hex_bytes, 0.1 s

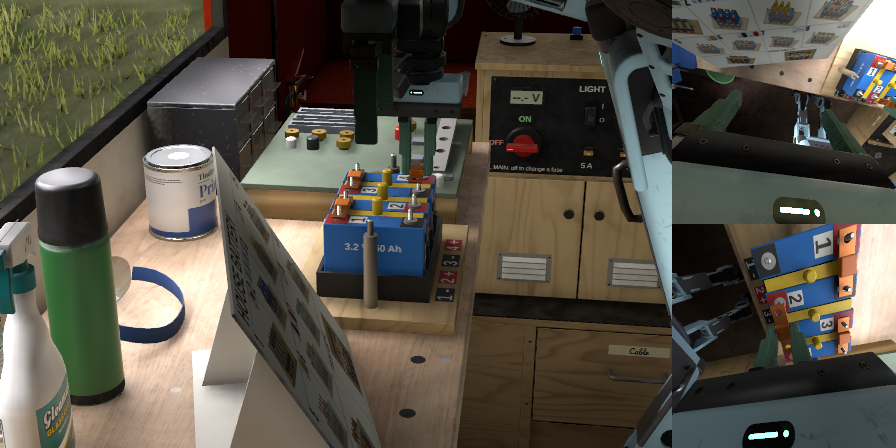R 101 500 1389, 0 100 0, -98 0 17, 18. L 34 324 1060, 0 100 0, 17 0 99, 110. Base. Camera 669, -1 39 92, 100 2 0

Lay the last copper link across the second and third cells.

800800821800800800FFF800800800800800800000800800800
